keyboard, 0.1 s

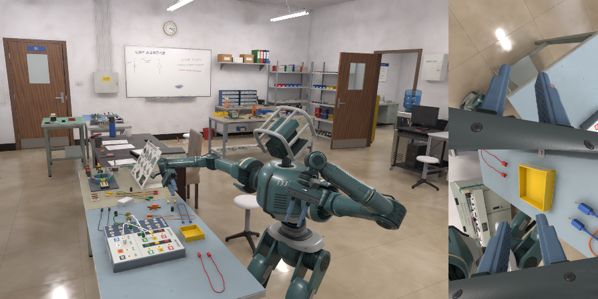R -263 666 1759, 41 54 -73, -42 83 37, 30. L 235 471 999, -34 90 -28, -92 -25 31, 30. Base. Camera 846, 1 23 97, 100 -2 0

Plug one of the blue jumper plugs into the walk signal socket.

R> d7 f5 w1 k4 q3 j4
